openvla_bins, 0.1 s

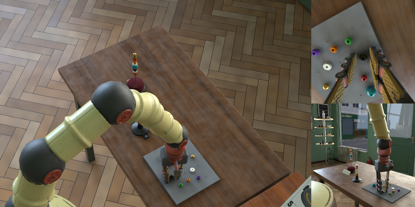R 62 272 1752, -2 59 80, -99 11 -11, 29. Camera 1602, 2 -59 -81

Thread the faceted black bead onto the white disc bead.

128 128 128 128 128 128 1
